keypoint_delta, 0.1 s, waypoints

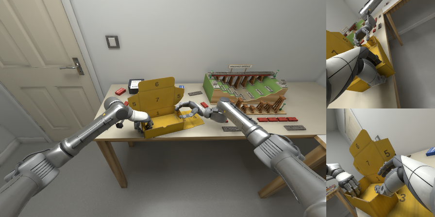R 97 551 588, -91 28 -30, -38 -28 88, 37, tips 15 28 133, 24 80 135, 7 82 135, -9 84 131. L -102 597 493, 5 100 2, -95 6 -31, 20, tips 15 -32 134, 25 -69 135, 6 -68 135, -12 -67 132. Base. Camera 1480, 0 66 75, 100 0 0

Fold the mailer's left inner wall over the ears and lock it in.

R500511500505503489496495510t498488501i500502500m500499499r497500500 L500501502504501500495501498t500498500i500501500m501500500r500501499 B500500500
